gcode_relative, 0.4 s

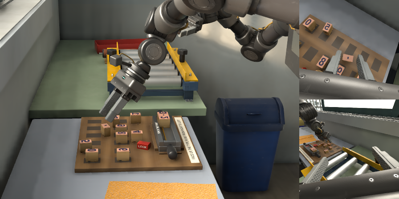R 515 -302 219, 67 73 -13, 73 -62 30, 110. L 674 155 58, 55 28 -79, 45 -89 0, 39. Base. Camera 515 1311 512, 4 -94 -33, -100 -5 2

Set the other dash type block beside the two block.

T2 G91 G1 X0.9 Y-0.3 Z-23.8
